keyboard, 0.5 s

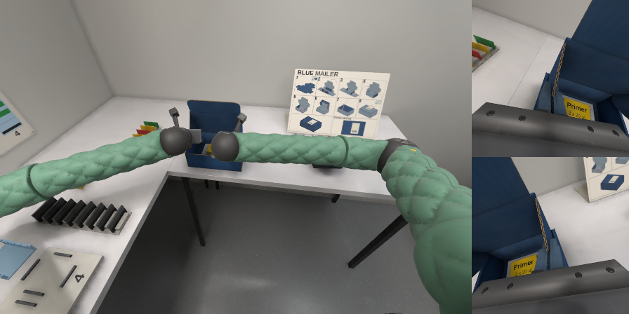R 12 459 606, 19 49 85, 97 5 -24, 2. L -172 458 632, 5 49 87, 100 -4 -3, 2. Base. Head -7 42. Camera 1385, 0 68 73, 100 0 0

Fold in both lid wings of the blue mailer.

R> d4 f22 s9 i14 q5 l5 x2 L> a8 f23 s8 i15 e5 j1 z15
